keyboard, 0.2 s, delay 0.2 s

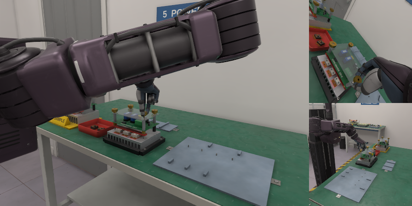R -30 187 635, 0 100 0, 24 0 97, 14, tips 13 25 104, 20 51 105, 5 52 105, -9 36 47, -18 35 43. Base. Camera 324, 1 24 97, 100 -2 0

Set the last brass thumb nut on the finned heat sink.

> f2 x14 thumb 0 1 0
